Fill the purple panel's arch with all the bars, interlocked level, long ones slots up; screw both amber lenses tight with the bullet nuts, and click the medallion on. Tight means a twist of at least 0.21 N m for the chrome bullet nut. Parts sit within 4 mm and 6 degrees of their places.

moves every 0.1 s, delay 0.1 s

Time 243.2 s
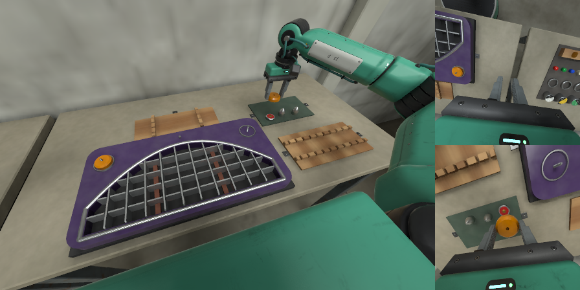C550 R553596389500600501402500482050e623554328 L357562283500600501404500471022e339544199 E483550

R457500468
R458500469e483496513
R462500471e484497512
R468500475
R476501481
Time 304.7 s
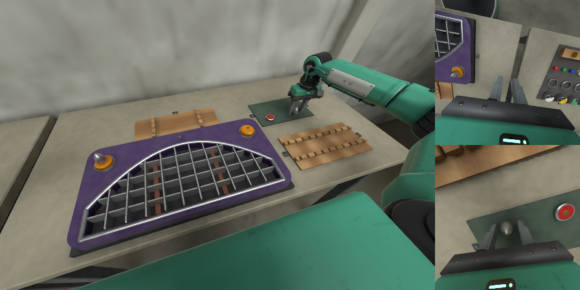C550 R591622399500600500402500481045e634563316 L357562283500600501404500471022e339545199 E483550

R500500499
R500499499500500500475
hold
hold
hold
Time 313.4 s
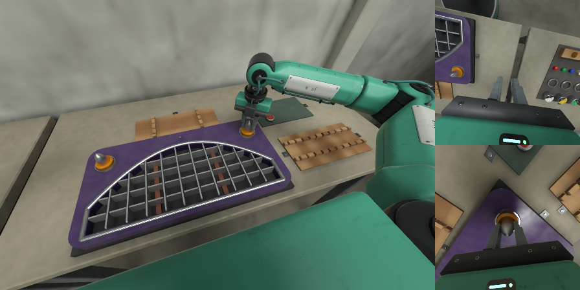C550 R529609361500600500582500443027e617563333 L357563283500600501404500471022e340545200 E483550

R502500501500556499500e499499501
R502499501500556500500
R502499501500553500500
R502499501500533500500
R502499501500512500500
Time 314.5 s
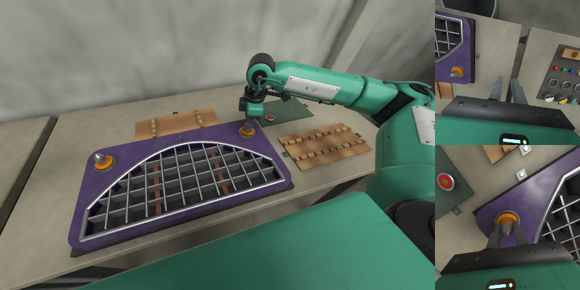C550 R529609361500600501494501400027e617563332 L357563283500600501404500471022e340545199 E483550

R501500500500500500510
R501500500500500500508
R501499499500498500500
R501499499500483500500
R502499500500462500500
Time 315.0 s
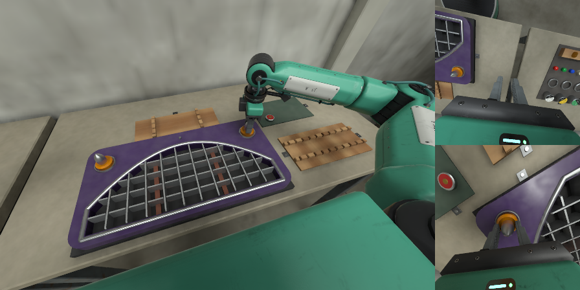C550 R529609361500600501498501400035e617563332 L357563283500600501404500471022e340545199 E483550

R502499501500451500500
R501499500500448500500
R500500499501447500500e499498501
R501500499501447500500
R501499499501448500500
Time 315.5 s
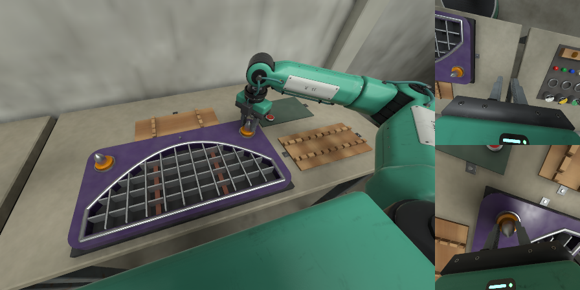C550 R529609361500600500584500446035e617563333 L357563283500600501404500471022e340545199 E483550

R501499499500448500500
R501499499500448500500
R501499500500448501500e500498500
R500500499501448501500
R501499499501447500500
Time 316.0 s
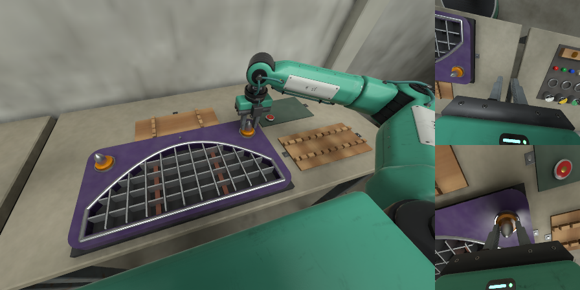C550 R529609361500600500592500538035e617563332 L357563283500600501404500471022e340545199 E483550

R501499499501447500500
R501499500500448500500e499498501
R501500499500448500500
R500499499500448501500
R500499499500448501500
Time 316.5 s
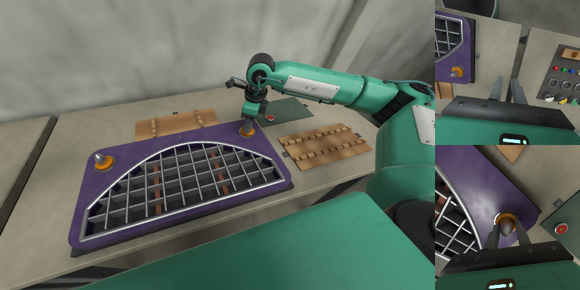C550 R529609361500600500529500596035e617563332 L357563283500600501404500471022e340545199 E483550

R501499500501448500500
R501500499501447500500e498499501
R501500499500447500500
R501499499500448500500
R501499499501448500500
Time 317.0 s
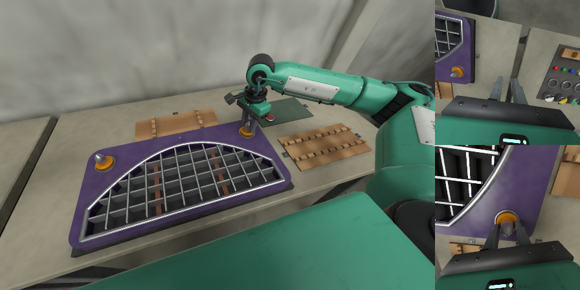C550 R529609361500600500429500571035e617564333 L357563283500600501404500471022e340545199 E483550

R501499499501448501500e500496500
R501500500500448500500
R501499500500448500500
R500499499500447500500
R501500499501447500500
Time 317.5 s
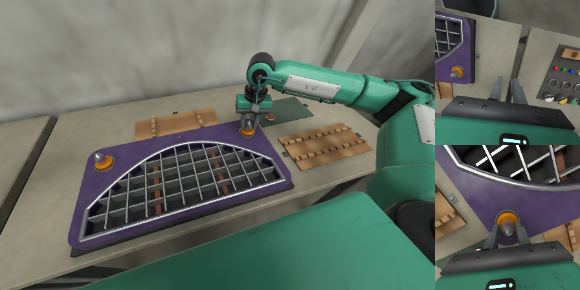C550 R529608361500600500402500481035e617562332 L357563283500600501404500471022e340545199 E483550

R501500499501448500500
R501499499500448500500e499498501
R500499499500449500500
R500499500500465500500
R501499499500486500500
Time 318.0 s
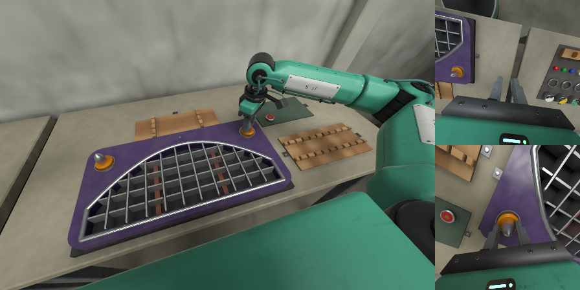C550 R529608361500600500452500412035e617562333 L357563283500600501404500471022e340545199 E483550

hold
R501500499500500500485
hold
hold
hold
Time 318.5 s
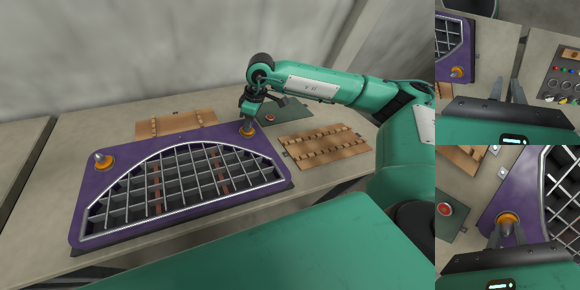C550 R529608361500600500454500411027e617562333 L357563283500600501404500471022e340545199 E483550

R502500501501502500500
R501500501501519500500
R502500501500541500490
R502500501500554500500
R502500501500557500500e500498500
R502500501500557500500
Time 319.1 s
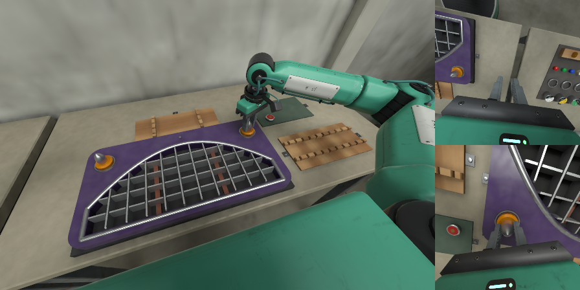C550 R529609361500600500412500453027e617563333 L357563283500600501404500471022e340545199 E483550

R502500501500557500500
R502500501500557500500
R502500501500557500500
R502500501500558500500e498499501
R502500501500558500500
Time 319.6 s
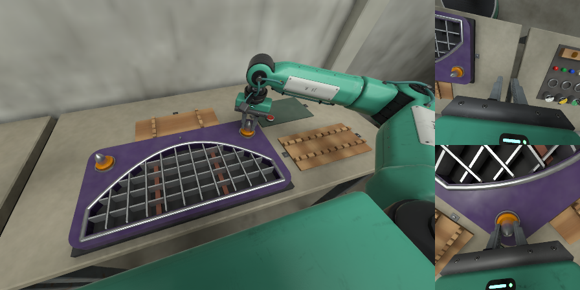C550 R529609361500600500415500552027e617563333 L357563283500600501404500471022e340545199 E483550

R502500501500557500500
R502500501499557500500
R502500501499557500500e498500501
R502500501500557500500
R502500501500557500500
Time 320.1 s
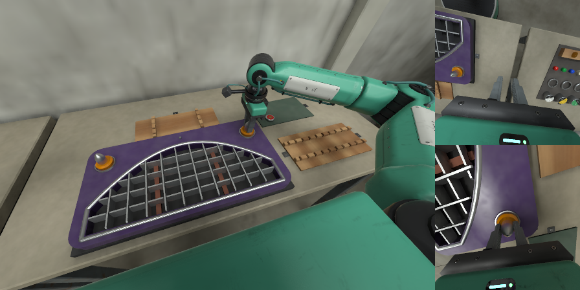C550 R529609361500600500503500600027e617563333 L357563283500600501404500471022e340545199 E483550

R502500501500557500500
R502500501499558500500e498499501
R502500501499558500500
R502500501500557500500
R502499501500557500500
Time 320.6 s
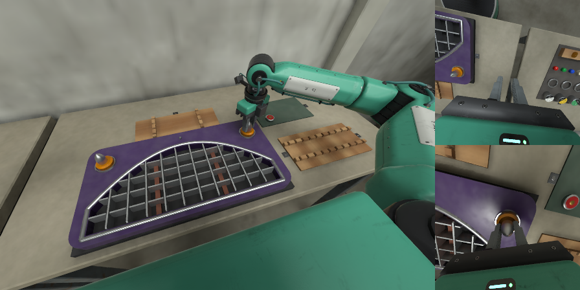C550 R529609361500600500588500547027e617564333 L357563283500600501404500471022e340545199 E483550

R502499501500557500500e498500501
R502499501500557500500
R502499501500557500500
R502499501499558500500e498500501
R502499501499558500500
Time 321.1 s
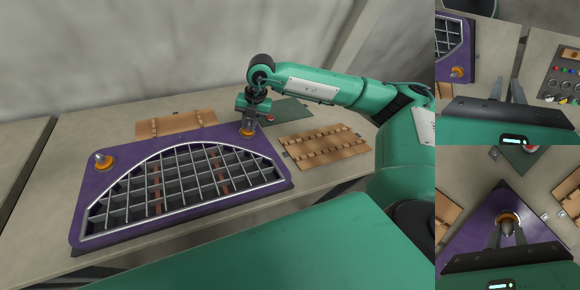C550 R529609361500600500585501448027e617564332 L357563283500600501404500471022e340545199 E483550

R502499501500557499500
R502499501500557499500e499500501
R502499501500556500500
R502499501500539500500
hold
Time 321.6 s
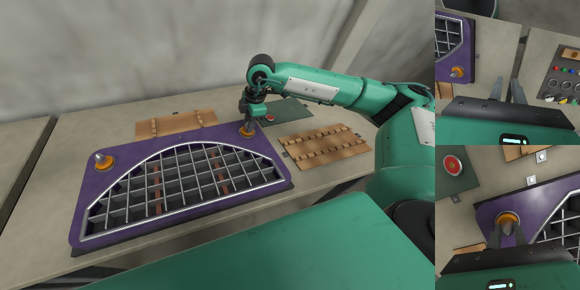C550 R529609361500600501501501400027e617564333 L357563283500600501404500471022e340545199 E483550

R502499501500504500500
hold
hold
R501500499500500500500
hold
hold
hold
R501499499
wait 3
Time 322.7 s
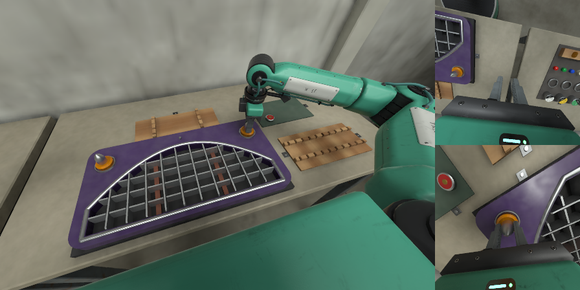C550 R529609361500600501494501400027e617564332 L357563283500600501404500471022e340545199 E483550

hold
R501499499500500500510
R501499499500500500508
hold
hold
R501500500500490500500
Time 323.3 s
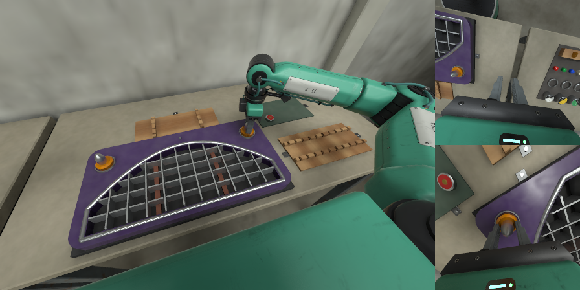C550 R529609361500600501494501400035e617564332 L357563283500600501404500471022e340545199 E483550

R501499501500468500500
R501499501500451500500
R501499500500445500500
R501500499501444500500e501498500
R501500499501444500500
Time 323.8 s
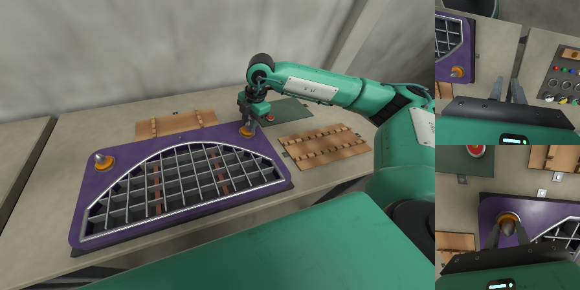C550 R529609361500600500570500428035e617564332 L357563283500600501404500471022e340545199 E483550

R501499499501444500500
R500499499500444500500
R501499499500443500500
R501499500500443501500e500497500
R501499500501444501500
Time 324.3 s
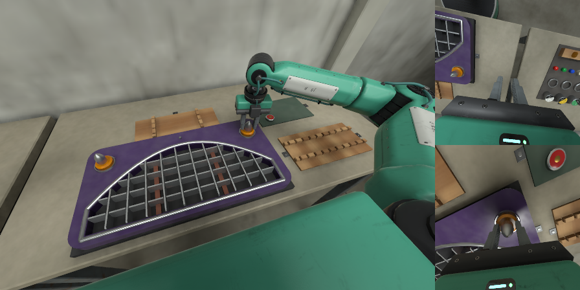C550 R529609361500600500597500525035e617564332 L357563283500600501404500471022e340545199 E483550

R501499499501444500500
R501500499501444500500
R500500499500444500500
R501500499500444500500e499497501
R501499499500444501500
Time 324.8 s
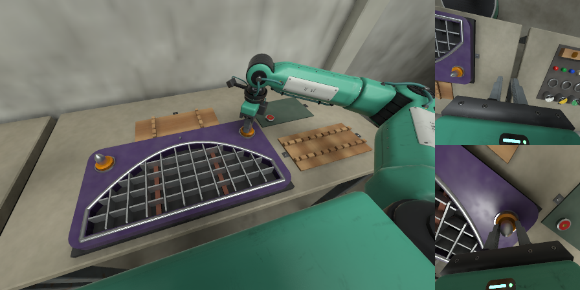C550 R529609361500600500527500596035e617563333 L357563283500600501404500471022e340545199 E483550

R501498499501444501500
R500499499501444500500
R501500500500444500500
R501500500500444500500e498499501
R501499499501444500500
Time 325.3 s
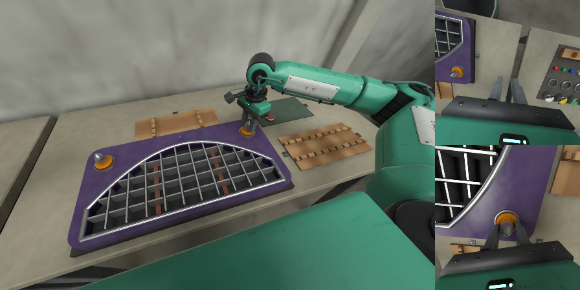C550 R529609361500600500430500571035e617564332 L357563283500600501404500471022e340545199 E483550

R501499499501444500500
R501500499500444500500
R500499500500444500500e499499501
R500499499500444500500
R501499499500444500500
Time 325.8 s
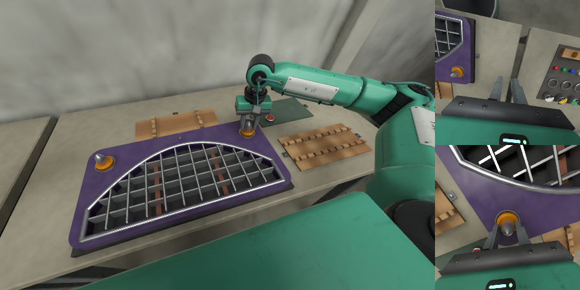C550 R529610361500600500403500475035e617564332 L357564283500600501404500471022e340545199 E483550

R501500499501444500500
R501499500501444501500e500498500
R501499499500454500500
R501499499500476500500
hold
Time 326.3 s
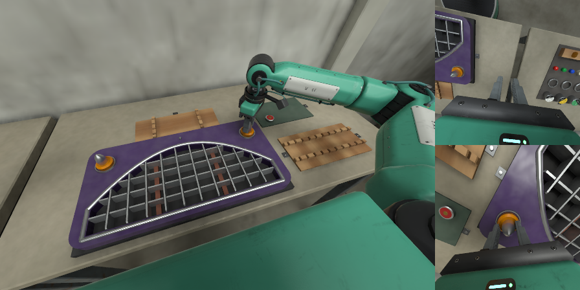C550 R529609361500600500454500411035e617563332 L357563283500600501404500471022e340545199 E483550

hold
R501500499500500500486
hold
hold
R501500501
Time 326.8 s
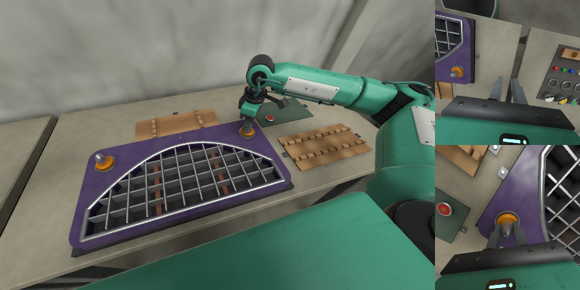C550 R529610361500600500454500411027e617564333 L357563283500600501404500471022e340545199 E483550

R501500501500511500500
R501500501500533500500
R501500501500550500490
R501500501500556500500e501499500
R501500501500557500500
